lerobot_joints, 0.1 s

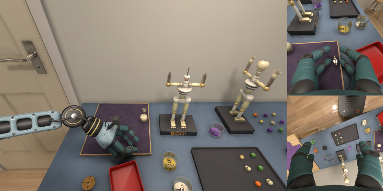R joints 163 45 -126 85 -45 115 124, 381 -280 377, 0 0 -100, 0 100 0, 112, tips 19 -66 131, 19 66 131, -19 66 131, -19 -66 131. L joints 81 89 -98 130 -58 38 -148, 387 165 35, 21 -76 -61, -96 -26 0, 22, tips 19 19 131, 19 -19 131, -19 -19 131, -19 19 131. Torso joints 527. Base. Head 20 37. Camera 134 30 481, 75 27 -61, 34 -94 0
{"right_j1.pos": 162.9, "right_j2.pos": 45.1, "right_j3.pos": -126.3, "right_j4.pos": 85.4, "right_j5.pos": -44.8, "right_j6.pos": 115.2, "right_j7.pos": 124.3, "right_grip.pos": 100, "right_thumb_x.pos": 18.6, "right_thumb_y.pos": -65.9, "right_thumb_z.pos": 131.1, "right_index_x.pos": 18.6, "right_index_y.pos": 65.7, "right_index_z.pos": 131.2, "right_middle_x.pos": -18.6, "right_middle_y.pos": 65.7, "right_middle_z.pos": 131.2, "right_ring_x.pos": -18.6, "right_ring_y.pos": -65.7, "right_ring_z.pos": 131.2, "left_j1.pos": 81.0, "left_j2.pos": 89.0, "left_j3.pos": -98.4, "left_j4.pos": 129.7, "left_j5.pos": -58.0, "left_j6.pos": 38.0, "left_j7.pos": -148.5, "left_grip.pos": 19, "left_thumb_x.pos": 18.6, "left_thumb_y.pos": 18.8, "left_thumb_z.pos": 130.9, "left_index_x.pos": 18.6, "left_index_y.pos": -19.0, "left_index_z.pos": 131.0, "left_middle_x.pos": -18.6, "left_middle_y.pos": -19.0, "left_middle_z.pos": 131.2, "left_ring_x.pos": -18.6, "left_ring_y.pos": 19.0, "left_ring_z.pos": 131.1, "t1.pos": 527.1, "forward.pos": 0.0, "left.pos": 0.0, "turn_left.pos": 0.0, "pan.pos": 19.8, "tilt.pos": 37.2}

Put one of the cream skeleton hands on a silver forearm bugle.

{"right_j1.pos": 162.9, "right_j2.pos": 45.1, "right_j3.pos": -126.3, "right_j4.pos": 85.3, "right_j5.pos": -44.8, "right_j6.pos": 115.2, "right_j7.pos": 124.3, "right_grip.pos": 100, "right_thumb_x.pos": 18.6, "right_thumb_y.pos": -65.8, "right_thumb_z.pos": 131.2, "right_index_x.pos": 18.6, "right_index_y.pos": 65.7, "right_index_z.pos": 131.2, "right_middle_x.pos": -18.6, "right_middle_y.pos": 65.7, "right_middle_z.pos": 131.2, "right_ring_x.pos": -18.6, "right_ring_y.pos": -65.7, "right_ring_z.pos": 131.2, "left_j1.pos": 81.0, "left_j2.pos": 89.2, "left_j3.pos": -98.4, "left_j4.pos": 129.7, "left_j5.pos": -57.8, "left_j6.pos": 38.1, "left_j7.pos": -148.7, "left_grip.pos": 14, "left_thumb_x.pos": 18.6, "left_thumb_y.pos": 14.8, "left_thumb_z.pos": 130.9, "left_index_x.pos": 18.6, "left_index_y.pos": -14.0, "left_index_z.pos": 131.0, "left_middle_x.pos": -18.6, "left_middle_y.pos": -14.1, "left_middle_z.pos": 131.2, "left_ring_x.pos": -18.6, "left_ring_y.pos": 14.0, "left_ring_z.pos": 131.2, "t1.pos": 527.0, "forward.pos": 0.0, "left.pos": -0.1, "turn_left.pos": 0.0, "pan.pos": 19.8, "tilt.pos": 37.2}
